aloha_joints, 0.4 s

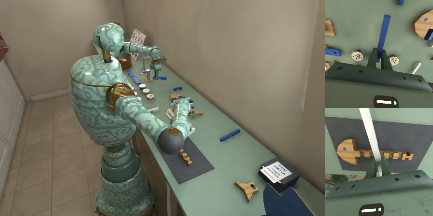R joints 79 77 -89 136 -134 98 12, 323 -309 91, 1 0 -100, 30 -95 0, 13. L joints 102 64 -102 102 -120 100 3, 465 361 140, 0 1 -100, -7 -100 -1, 13. Torso joints 355. Base. Camera -59 -975 829, 32 75 -57, 91 -41 -3
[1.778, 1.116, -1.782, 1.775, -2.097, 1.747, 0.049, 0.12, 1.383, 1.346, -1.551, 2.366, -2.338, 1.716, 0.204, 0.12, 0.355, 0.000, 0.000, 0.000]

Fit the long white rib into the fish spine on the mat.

[1.775, 1.115, -1.783, 1.773, -2.097, 1.743, 0.050, 0.00, 1.306, 1.329, -1.638, 2.473, -2.464, 1.655, 0.671, 0.00, 0.356, 0.000, 0.000, 0.000]
